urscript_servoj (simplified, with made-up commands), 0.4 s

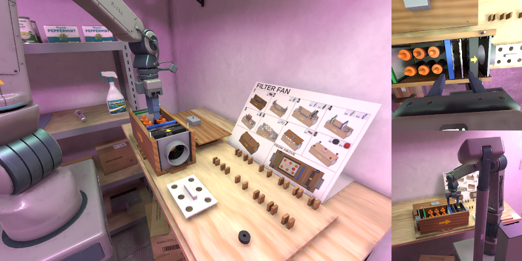R joints 47 8 74 123 -9 55 34, 396 139 206, 1 1 -100, -3 -100 -1, 56. Torso joints 591. Base. Camera 210 -458 416, 46 78 -42, 85 -53 -4
servoj([0.8272, 0.1399, 1.2988, 2.1405, -0.1601, 0.9612, 0.5949])
rq_move(125)
set_torso([0.591])
set_base([0.000, 0.000, 0.0000])

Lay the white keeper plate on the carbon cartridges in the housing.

servoj([1.1214, -0.0567, 1.1999, 2.2135, 0.0656, 0.9480, 0.0755])
set_base([0.000, 0.000, -0.0001])
